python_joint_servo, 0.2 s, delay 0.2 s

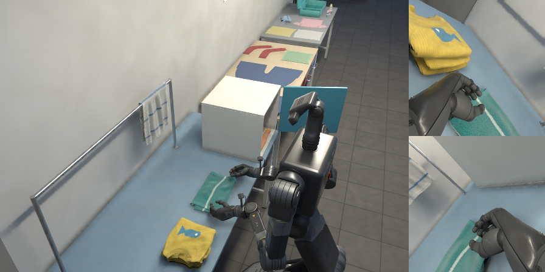R joints -20 16 -5 103 -12 -12 115, 424 -230 71, 72 64 -27, 62 -77 -18, 17, tips 15 31 124, 21 63 125, 4 63 126, -13 63 122, -28 65 109. L joints -3 12 -52 98 -65 -60 172, 403 31 71, 82 -51 -27, -47 -86 19, 17, tips 15 -31 125, 21 -63 125, 4 -62 126, -13 -63 121, -28 -65 110. Torso joints 392. Base. Camera -201 1190 1439, 40 -71 -58, -87 -49 -2
right.servo_j([-0.346, 0.279, -0.083, 1.801, -0.202, -0.203, 2.012])
right.gripper.move(0.017)
right.move_thumb(0.015, 0.031, 0.124)
right.move_index(0.021, 0.063, 0.125)
right.move_middle(0.004, 0.063, 0.126)
right.move_ring(-0.013, 0.063, 0.122)
right.move_little(-0.028, 0.065, 0.109)
left.servo_j([-0.056, 0.208, -0.900, 1.702, -1.133, -1.040, 3.005])
left.gripper.move(0.017)
left.move_thumb(0.015, -0.031, 0.125)
left.move_index(0.021, -0.063, 0.125)
left.move_middle(0.004, -0.062, 0.126)
left.move_ring(-0.013, -0.063, 0.121)
left.move_little(-0.028, -0.065, 0.110)
torso.move(0.392)
base.move(0.000, 0.000, 0.000)

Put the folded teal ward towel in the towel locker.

right.servo_j([-0.346, 0.284, -0.085, 1.807, -0.195, -0.220, 2.015])
right.gripper.move(0.015)
right.move_index(0.021, 0.061, 0.125)
right.move_middle(0.004, 0.061, 0.126)
right.move_ring(-0.012, 0.063, 0.122)
right.move_little(-0.027, 0.065, 0.109)
left.servo_j([-0.059, 0.214, -0.900, 1.706, -1.141, -1.038, 3.014])
left.gripper.move(0.011)
left.move_thumb(0.015, -0.034, 0.124)
left.move_index(0.021, -0.061, 0.125)
left.move_ring(-0.013, -0.061, 0.121)
left.move_little(-0.028, -0.063, 0.110)
